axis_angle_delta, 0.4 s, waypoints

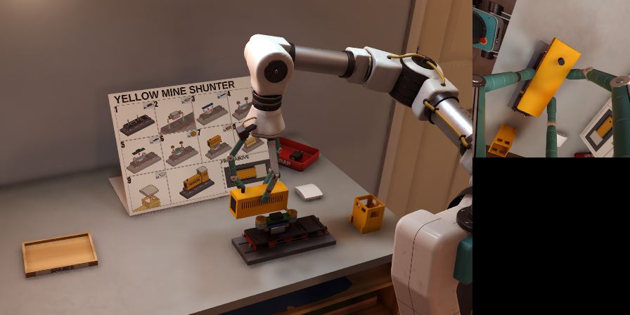R 505 68 161, 1 1 -100, 99 -16 1, 49, tips 0 -33 199, 26 16 199, -25 16 199. Camera -419 768 878, 72 -50 -48, -54 -84 5

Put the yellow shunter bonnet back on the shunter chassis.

position: -0.7 -5.3 -2.0; rotation: -0.71 0.70 -0.01 0.6; gripper: 3.4; thumb: 0.0 0.7 -0.1; index: -0.1 -0.5 -0.1; middle: 0.2 -0.5 -0.1
